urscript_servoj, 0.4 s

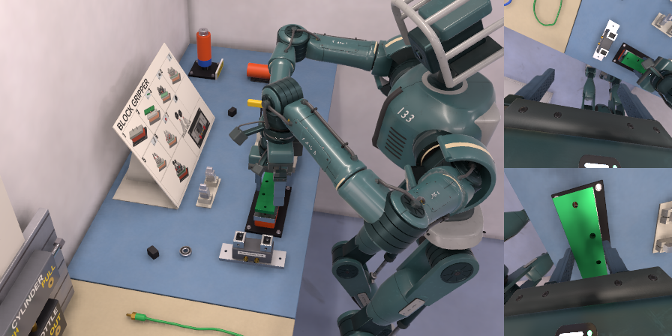R joints 95 16 -102 98 -87 78 4, 415 -6 88, 0 0 -100, 98 -21 0, 49. L joints 123 49 -93 99 115 -108 53, 418 232 341, 0 0 -100, 0 -100 0, 110. Torso joints 408. Base. Camera 498 1096 1161, -2 -74 -67, -100 2 2
servoj([1.6536, 0.2758, -1.7828, 1.7165, -1.5168, 1.3696, 0.0705]) # right
rq_move(140) # right
servoj([2.1397, 0.8518, -1.6224, 1.7244, 2.0128, -1.8785, 0.9337]) # left
rq_move(0) # left
set_torso([0.408])
set_base([0.000, 0.000, 0.0000])

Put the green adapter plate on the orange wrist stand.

servoj([1.6457, 0.2739, -1.7887, 1.7148, -1.5255, 1.3635, 0.0719]) # right
rq_move(163) # right
servoj([2.1400, 0.8522, -1.6223, 1.7253, 2.0129, -1.8784, 0.9341]) # left
set_base([0.000, 0.000, -0.0001])
